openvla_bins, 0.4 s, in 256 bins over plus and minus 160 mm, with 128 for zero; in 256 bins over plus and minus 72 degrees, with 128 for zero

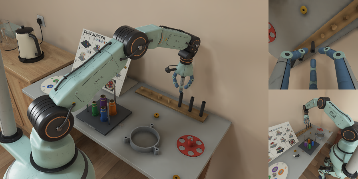R 243 -12 1212, -3 81 59, 26 -56 78, 34, tips 0 -25 147, 22 13 147, -22 13 147. Base. Camera 847, 1 -80 -59

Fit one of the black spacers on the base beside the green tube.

131 130 131 128 128 128 62 128 128 128 128 128 128 128 128 128 128 128 128
